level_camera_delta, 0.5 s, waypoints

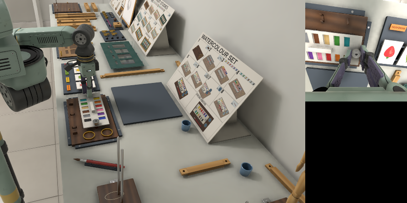R -226 614 914, 0 100 0, -42 0 91, 23. Base. Camera 667, 4 58 81, 100 -7 0

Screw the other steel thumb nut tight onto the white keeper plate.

R500500500500518500491 B500500500
